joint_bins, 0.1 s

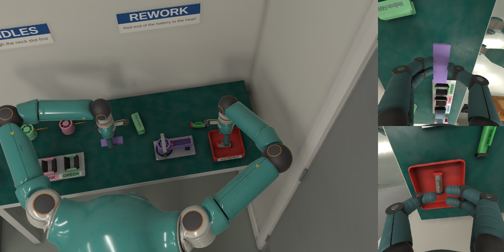R joints 107 73 -97 94 101 -71 28, 526 -296 879, 0 0 -100, 98 21 0, 15, tips 0 -17 129, 12 15 131, -12 16 131. L joints 109 64 -84 116 -82 80 -88, 430 139 924, 0 0 -100, -96 -29 0, 22, tips 0 19 144, 12 -20 145, -12 -20 146. Torso joints 436. Base. Camera -318 -262 2429, 49 6 -87, 12 -99 0

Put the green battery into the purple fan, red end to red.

132 118 127 118 131 126 131 31 128 128 128 128 128 128 128 128 128 128 128 128 128 128 128 128 15 128 128 128 128 128 128 128 128 128 128 128 128 128
